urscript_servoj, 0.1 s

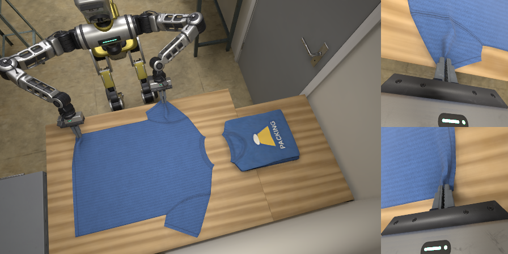R joints 118 59 -119 110 -106 62 60, 522 -284 30, 52 -4 -85, -8 -100 0, 3. L joints 122 52 -120 125 -108 63 73, 466 186 35, 54 -5 -84, -8 -100 0, 4. Torso joints 226. Base. Camera 1104 92 1223, -35 14 -93, 32 95 3
servoj([2.0561, 1.0315, -2.0801, 1.9190, -1.8424, 1.0906, 1.0439]) # right
rq_move(248) # right
servoj([2.1290, 0.9006, -2.0986, 2.1802, -1.8937, 1.0957, 1.2815]) # left
rq_move(246) # left
set_torso([0.226])
set_base([0.000, 0.000, 0.0000])

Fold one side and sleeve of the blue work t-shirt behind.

servoj([2.0668, 1.0050, -2.0637, 1.8634, -1.7658, 1.1234, 0.9842]) # right
rq_move(244) # right
servoj([2.1507, 0.8825, -2.0718, 2.1251, -1.7941, 1.1195, 1.2086]) # left
rq_move(255) # left
set_base([0.000, 0.000, 0.0002])
